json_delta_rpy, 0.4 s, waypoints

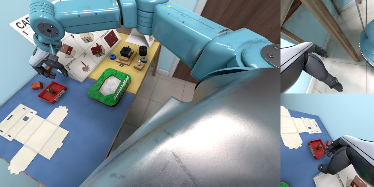R 589 23 902, 1 0 -100, 62 78 1, 38, tips 16 20 124, 21 73 125, 4 74 126. L 108 347 507, 0 0 -100, -94 34 0, 96, tips 15 12 123, 21 -106 124, 4 -106 125. Base. Camera 160 -44 1236, 34 -32 -88, -69 -72 0

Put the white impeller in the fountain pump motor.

{"right": {"position": {"x": -33.8, "y": -99.1, "z": 22.7}, "rotation": {"roll": 0.1, "pitch": 0.8, "yaw": 25.0}, "thumb": {"thumb_x": 0.2, "thumb_y": 0.1, "thumb_z": 0.0}}, "left": {"position": {"x": -0.1, "y": 0.0, "z": -0.1}, "thumb": {"thumb_x": 0.0, "thumb_y": -0.1, "thumb_z": 0.0}}, "base": {"forward": -0.3, "left": -0.6, "turn_left": 0.0}}
